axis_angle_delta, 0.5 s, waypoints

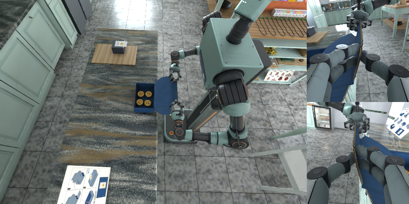R 229 -91 1042, 2 100 -9, 98 0 18, 0, tips 0 -9 145, 12 4 146, -12 7 147. L 230 94 1041, 2 -100 -9, -98 0 -18, 0, tips 0 9 145, 12 -4 145, -12 -7 146. Base. Camera 413 538 1910, -2 -45 -89, -100 -2 3

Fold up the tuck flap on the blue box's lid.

right position: 1.6 -0.1 0.1; rotation: -0.04 1.00 0.00 21.8; thumb: 0.0 2.2 -1.3; index: 0.0 -1.4 -0.7; middle: 0.0 -2.1 -1.1
left position: 1.7 0.0 0.2; rotation: 0.05 1.00 0.00 21.9; thumb: 0.0 -2.1 -1.1; index: 0.0 1.1 -0.6; middle: 0.0 1.9 -1.0
base: 0.0 0.0 0.0
